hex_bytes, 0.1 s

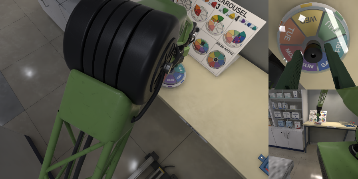R 152 732 477, 0 100 0, 89 0 45, 42. Base. Camera 1596, -3 90 44, 100 3 0

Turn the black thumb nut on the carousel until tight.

80080080080180260F98B800800800
